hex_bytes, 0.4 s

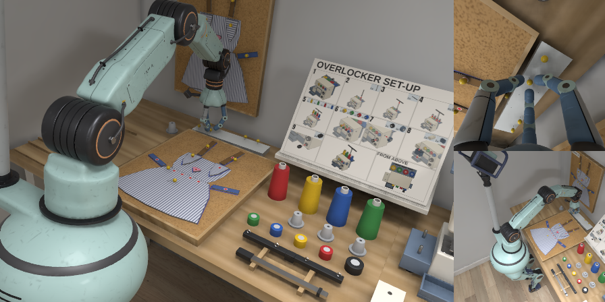R 1 642 1314, 0 100 0, 53 1 85, 20, tips 0 -18 146, 16 9 147, -16 9 146. Base. Camera 668, 5 49 87, 100 -9 0

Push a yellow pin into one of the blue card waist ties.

7FF80782F800800800E468008398057CB7E780182F7E7801800800800
